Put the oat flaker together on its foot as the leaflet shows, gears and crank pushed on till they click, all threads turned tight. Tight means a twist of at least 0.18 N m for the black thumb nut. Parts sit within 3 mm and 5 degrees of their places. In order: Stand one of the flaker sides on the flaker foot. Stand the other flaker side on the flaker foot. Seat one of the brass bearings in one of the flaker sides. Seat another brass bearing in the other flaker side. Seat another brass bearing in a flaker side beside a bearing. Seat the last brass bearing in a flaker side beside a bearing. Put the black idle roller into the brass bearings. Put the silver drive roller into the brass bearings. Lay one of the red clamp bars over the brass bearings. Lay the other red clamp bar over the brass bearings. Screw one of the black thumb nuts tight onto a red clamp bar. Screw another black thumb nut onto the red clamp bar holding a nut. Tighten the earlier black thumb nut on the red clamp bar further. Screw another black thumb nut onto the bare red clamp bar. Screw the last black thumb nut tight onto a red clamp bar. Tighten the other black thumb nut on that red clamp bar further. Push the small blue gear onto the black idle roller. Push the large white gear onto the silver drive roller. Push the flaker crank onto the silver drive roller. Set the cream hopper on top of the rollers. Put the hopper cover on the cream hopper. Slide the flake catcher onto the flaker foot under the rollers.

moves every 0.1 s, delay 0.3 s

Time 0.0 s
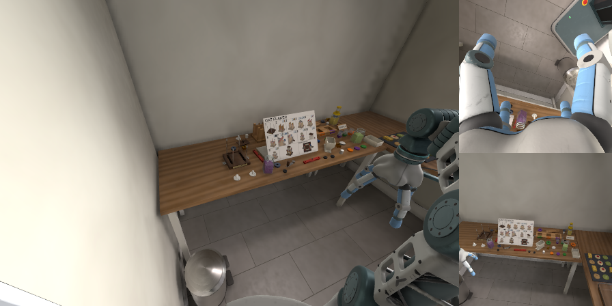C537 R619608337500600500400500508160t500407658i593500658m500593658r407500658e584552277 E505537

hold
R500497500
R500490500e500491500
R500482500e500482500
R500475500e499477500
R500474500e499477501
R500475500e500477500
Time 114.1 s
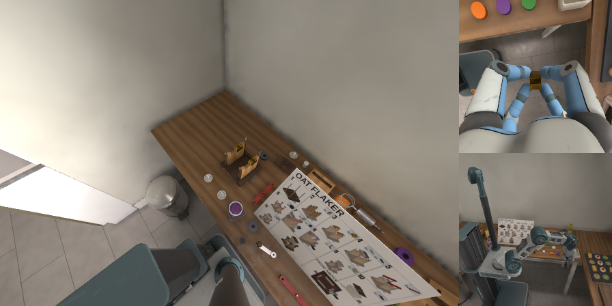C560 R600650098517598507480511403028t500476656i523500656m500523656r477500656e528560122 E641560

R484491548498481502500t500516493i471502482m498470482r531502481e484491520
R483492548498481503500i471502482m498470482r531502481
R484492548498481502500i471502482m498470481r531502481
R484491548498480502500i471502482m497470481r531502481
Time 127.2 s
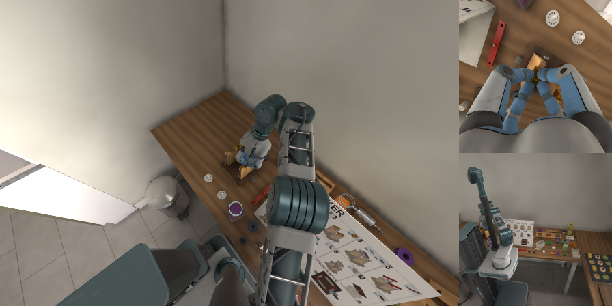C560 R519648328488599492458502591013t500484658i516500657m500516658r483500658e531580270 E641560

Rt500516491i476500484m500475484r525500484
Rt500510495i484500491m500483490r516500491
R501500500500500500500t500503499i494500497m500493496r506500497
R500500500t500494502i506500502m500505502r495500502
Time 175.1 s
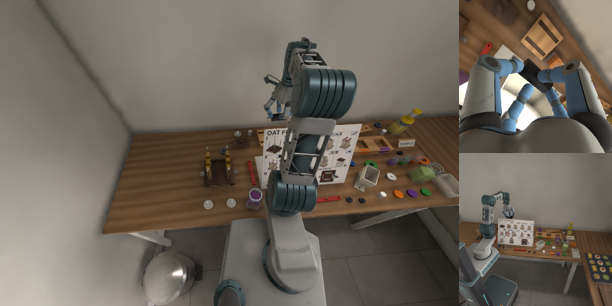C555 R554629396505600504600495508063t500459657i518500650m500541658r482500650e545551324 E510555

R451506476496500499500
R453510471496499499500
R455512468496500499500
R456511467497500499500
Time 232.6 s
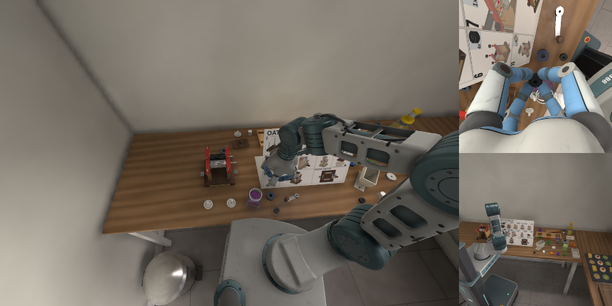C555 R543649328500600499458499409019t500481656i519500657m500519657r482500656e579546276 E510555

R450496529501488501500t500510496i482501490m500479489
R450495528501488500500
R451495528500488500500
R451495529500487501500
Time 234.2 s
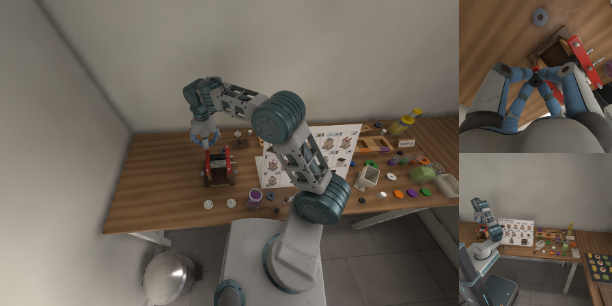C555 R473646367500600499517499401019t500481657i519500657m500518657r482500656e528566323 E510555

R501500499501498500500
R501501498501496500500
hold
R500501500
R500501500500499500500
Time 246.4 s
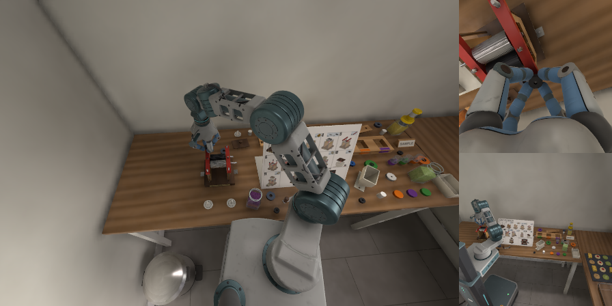C555 R474651367500600500465500594019t500481657i519500657m500519657r481500656e527566323 E510555

R500499500500553500500
R500499500500553500500
R500499500500554500500
R500498500500554500500
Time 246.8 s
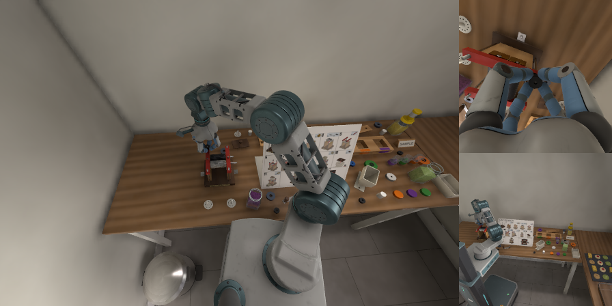C555 R473652367500600500542500591019t500481657i519500657m500519657r481500656e527566323 E510555

R500498500500553500500e502502499
R500499500501553500500
R500498500501553500500
R500499500500550500500
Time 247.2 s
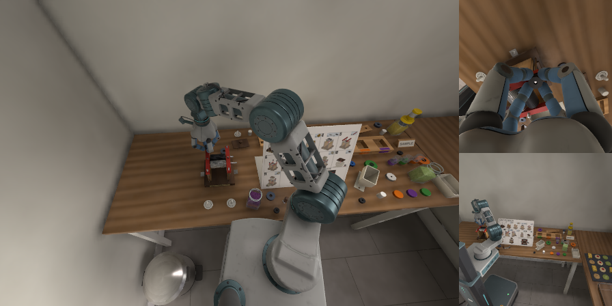C555 R474652367500600500594500534019t500481657i519500657m500519657r481500656e526565323 E510555

R500498500500532501500
hold
R500499500500502500500t500507497i489500495m500488494r509500496
Rt500505498i491500496m500490495r506500497
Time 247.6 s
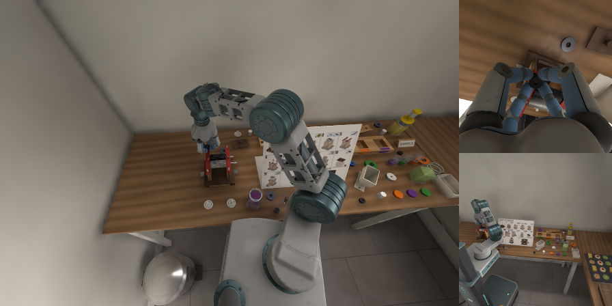C555 R474652367500600500592500460019t500481657i519500657m500519657r481500656e527565323 E510555

hold
hold
hold
R500498500
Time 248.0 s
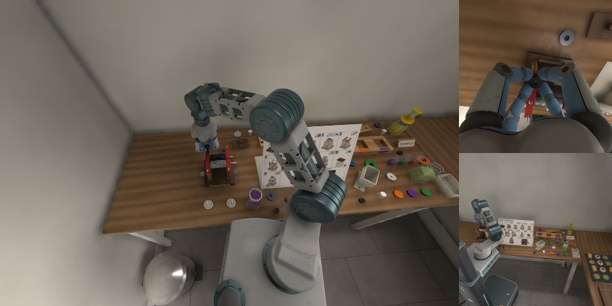C555 R474651367500600500587500450020t500481657i519500657m500520657r480500656e527565323 E510555

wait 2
R500497499500497500500t500503499i495500498m500495498r503500499
R500497499500491500500t500499500i499500500m500499500r501500500
R500497500500474500500t500498500i502500500m500502500r498500500
R500498500500457500500t500496500i504500500m500504500r496500500
R500499500500448500500t500496499i504500499m500504499r495500499
R501500500500447500500t500497500
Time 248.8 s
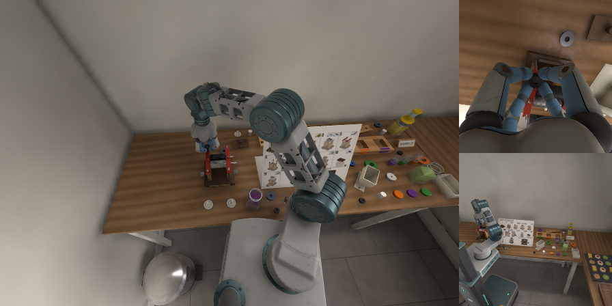C555 R474651366500600500589500455021t500480657i520500658m500520657r480500657e527564323 E510555

R501500500500447500500t500497500i503500500m500503500r498500500
R501500500500447500500r499500501e502504500
R500501500500447499500r499500501
R500500499500447499500i501500500r499500501
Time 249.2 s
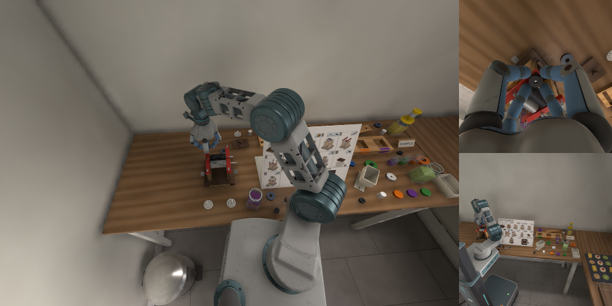C555 R473651367500600500597500523030t500476657i524500657m500524657r475500656e527564323 E510555

R500500499500446500500
R500500500500446500500i501500500
R501500500500447500500m500501500
R500500500500447500500e502505500
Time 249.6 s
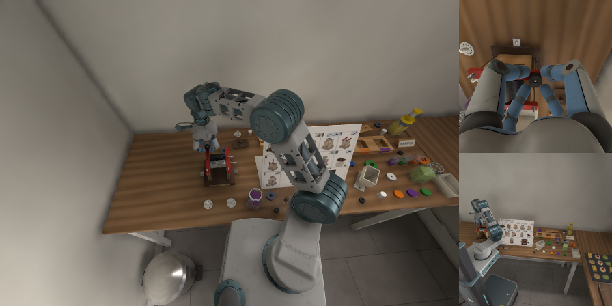C555 R473650367500600500553500585033t500474657i526500657m500526657r474500657e527565322 E510555

R500500500500447500500
R501500500500447500500
R499500500500447500500
R499500500500447499500
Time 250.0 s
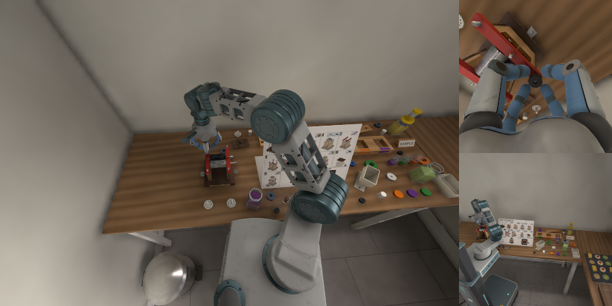C555 R474651367500600500477500597034t500474657i527500657m500527657r473500657e528566322 E510555

R500499500500447499500
R500500500500447500500
R500500500500447500500
R501500500500447500500
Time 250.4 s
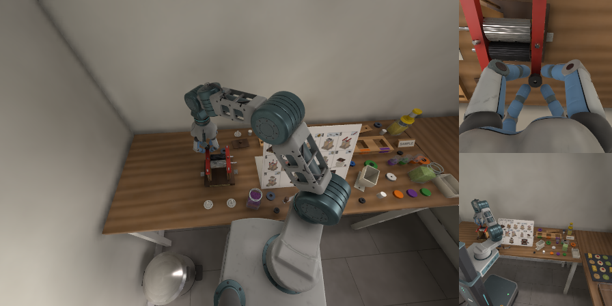C555 R474651367500600500415500552034t500474657i527500657m500527657r473500657e527566323 E510555

R500500500500447500500e501504500
R500500500500447500500
R500500500500446500500
R500500499501446500500
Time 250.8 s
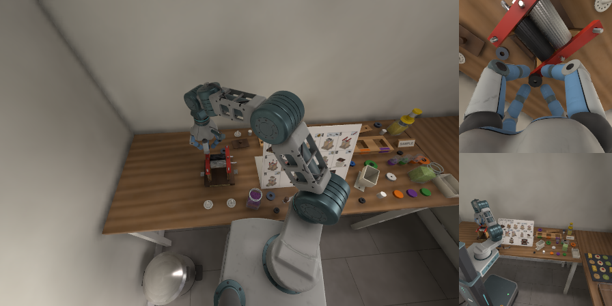C555 R474651367500600500403500477034t500474657i527500657m500527657r473500657e527566323 E510555

R500500500501447500500
R501499500500447500500
R500499500500447500500
R500500500500447500500e502503499
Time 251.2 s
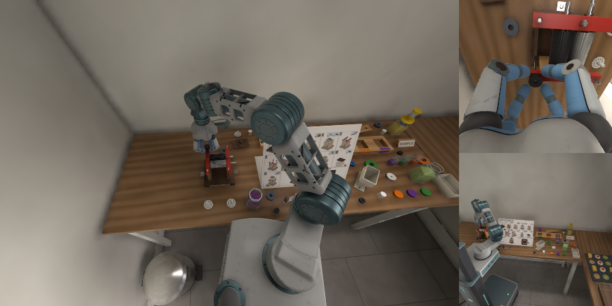C555 R474651367500600500448500415034t500474657i527500657m500527657r473500657e528566322 E510555

R500500500500447500500
R501500500500450500500
R500500500500468500500
hold
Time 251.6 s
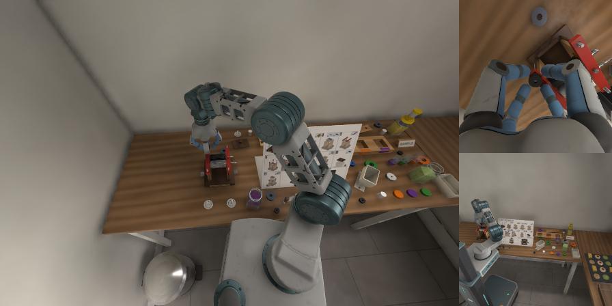C555 R474651367500600500523500403034t500474657i527500657m500527657r473500657e528567323 E510555

R500500500
hold
hold
hold
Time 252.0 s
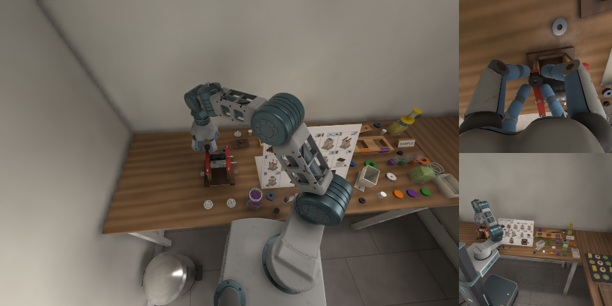C555 R474651367500600500566500425034t500474657i527500657m500527657r473500657e528567323 E510555

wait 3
R500501500t500504500i495500500m500495500r505500500
hold
Rr505500500
Rt500504500i495500500m500495500r505500500
Rt500504500i496500500m500496500
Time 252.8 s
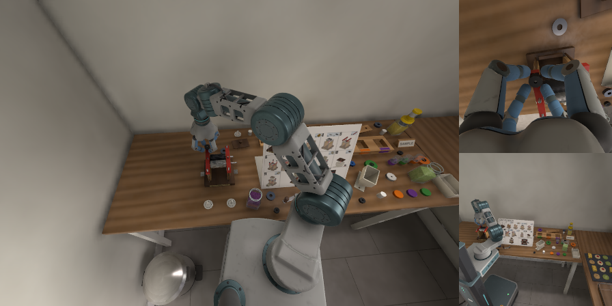C555 R474651367500600500565500424031t500476657i525500657m500525657r475500657e528567323 E510555

Rt500501500i497500499m500498499r503500499
Rt500503498i492500496m500492496r508500496
Rt500507496i486500493m500487493r514500493
R500500500500501500500t500508496i486500493m500486493r514500493
R500500500501504500500r514500493
R500499500501517500500
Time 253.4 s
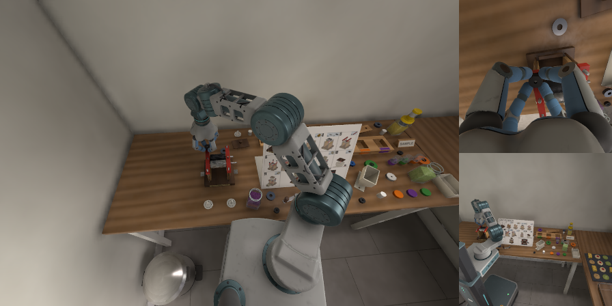C555 R474651367500600500565500424022t500479657i521500657m500521657r480500657e527567323 E510555

R500499500500535500500
R500499500500548500500
R500499500500553500500e500501500
R500499500500553500500
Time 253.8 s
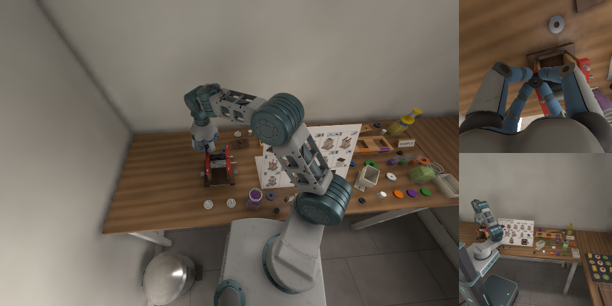C555 R474651367500600500551500414021t500480656i520500657m500520657r480500657e527567322 E510555

R501499500500553500500
R500499500500553500500
R500499500500553500500
R500499500500553501500e502502500
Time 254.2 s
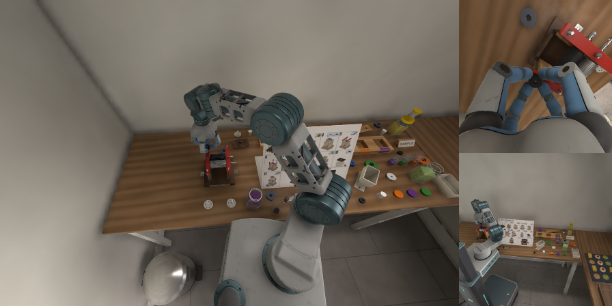C555 R473651367500600500477500403021t500480656i520500657m500520657r480500657e527567322 E510555

R500499499500554500500
R500499499500554500500
R500499500500553500500
R501499499500553500500
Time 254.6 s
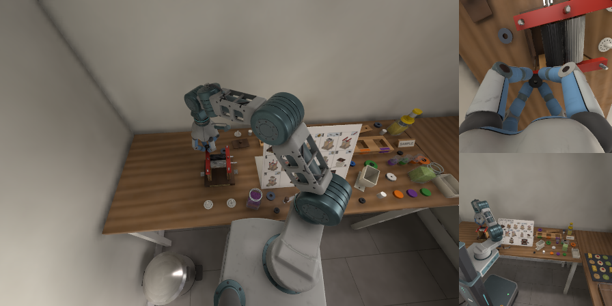C555 R474651367500600500415500447021t500480656i520500657m500520657r480500657e527567323 E510555

R500499499500553500500
R500499499500553500500
R500499499500553501500e501500500
R500499500500553501500
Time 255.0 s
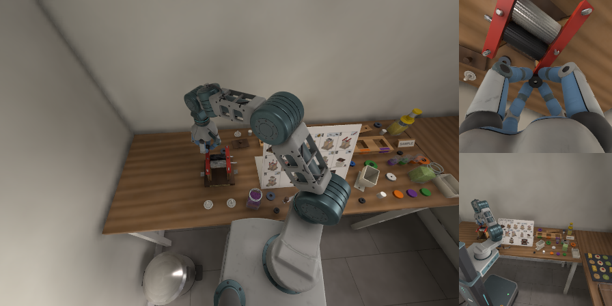C555 R474651367500600500403500523021t500480656i520500657m500520657r480500657e527566322 E510555

R500499500500553500500
R500499500500553500500
R500499499500553500500
R500499499500553501500e501500500
